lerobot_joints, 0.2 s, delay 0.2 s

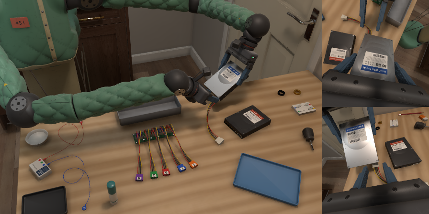R joints 70 -15 -80 72 -97 48 -22, 627 591 96, -13 78 -62, 99 17 0, 41. L joints -20 75 32 102 -78 96 -73, 570 699 130, 8 -42 -90, -99 -17 0, 102. Torso joints 617. Camera 1407 99 863, -69 25 -67, 34 94 0
{"right_j1.pos": 70.1, "right_j2.pos": -14.9, "right_j3.pos": -79.7, "right_j4.pos": 71.9, "right_j5.pos": -96.5, "right_j6.pos": 48.0, "right_j7.pos": -22.1, "right_grip.pos": 38, "left_j1.pos": -19.9, "left_j2.pos": 74.5, "left_j3.pos": 31.9, "left_j4.pos": 101.5, "left_j5.pos": -78.0, "left_j6.pos": 96.3, "left_j7.pos": -72.9, "left_grip.pos": 93, "t1.pos": 617.2}

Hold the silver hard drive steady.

{"right_j1.pos": 70.1, "right_j2.pos": -14.8, "right_j3.pos": -79.7, "right_j4.pos": 71.9, "right_j5.pos": -96.5, "right_j6.pos": 48.0, "right_j7.pos": -22.0, "right_grip.pos": 38, "left_j1.pos": -19.9, "left_j2.pos": 74.6, "left_j3.pos": 32.0, "left_j4.pos": 101.6, "left_j5.pos": -77.9, "left_j6.pos": 96.4, "left_j7.pos": -72.8, "left_grip.pos": 83, "t1.pos": 617.4}
